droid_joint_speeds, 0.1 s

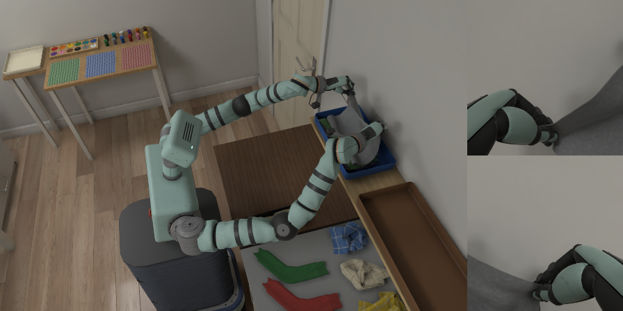R joints 101 40 -28 58 65 -61 49, 753 -130 1315, 61 40 -68, 75 -1 67, 0, tips 12 35 105, 19 40 105, 3 38 106. L joints 108 30 -35 55 48 -75 60, 751 74 1309, 66 -8 -75, -75 0 -66, 0, tips 13 -37 105, 18 -44 106, 4 -37 104. Torso joints 202. Base. Camera 181 -884 2262, 8 64 -76, 97 -22 -9

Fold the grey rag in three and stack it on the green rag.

[-0.02, -0.11, -0.02, -0.23, -0.06, 0.22, -0.19, 0.99, 0.000, 0.000, 0.000, 0.000, 0.000, 0.000, 0.000, 0.000, 0.000, -0.14, 0.01, -0.07, 0.01, -0.23, 0.31, 0.01, 1.00, 0.000, 0.000, 0.000, 0.000, 0.000, 0.000, 0.000, 0.000, 0.000, 0.000, 0.000, 0.000, 0.00]
